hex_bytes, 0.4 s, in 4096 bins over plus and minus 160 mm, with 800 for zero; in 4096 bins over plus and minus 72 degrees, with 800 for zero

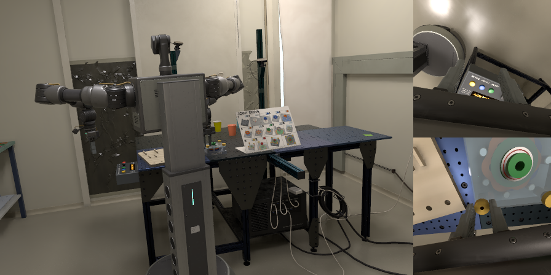R -29 498 2147, 1 100 0, 94 0 33, 25. L -692 426 1882, 2 100 0, -44 1 90, 60. Base. Camera 574, -1 20 98, 100 7 0

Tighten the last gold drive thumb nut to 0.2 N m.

7FC80E80080780B809A2F800800800800800800755800800800
